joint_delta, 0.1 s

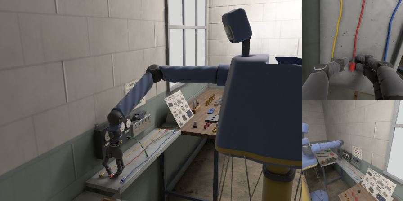R joints 94 -3 -121 82 -59 0 -8, 777 187 26, 13 -1 -99, -99 -6 -13, 20, tips 0 -22 177, 15 21 178, -15 20 178. Torso joints 819. Base. Camera -98 1441 841, 42 -88 -24, -91 -42 -4

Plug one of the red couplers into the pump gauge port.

R496496503480495529486500t500500500i500500500m500500500 B500500500
